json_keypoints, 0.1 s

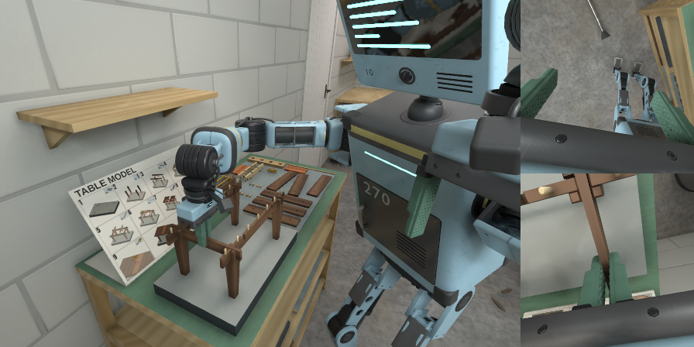R 570 -123 187, 0 0 -100, 78 63 0, 7. L 400 318 440, 0 0 -100, 0 -100 0, 110. Base. Camera 662 416 621, -37 -83 -43, -92 40 1
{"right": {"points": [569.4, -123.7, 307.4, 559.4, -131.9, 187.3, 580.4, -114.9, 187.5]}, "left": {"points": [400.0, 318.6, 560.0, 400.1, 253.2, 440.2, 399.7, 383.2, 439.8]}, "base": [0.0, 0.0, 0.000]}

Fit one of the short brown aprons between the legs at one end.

{"right": {"points": [569.5, -123.6, 306.3, 552.0, -137.9, 186.2, 587.9, -109.0, 186.4]}, "left": {"points": [400.5, 318.4, 559.7, 400.5, 253.1, 439.9, 400.1, 383.1, 439.5]}}
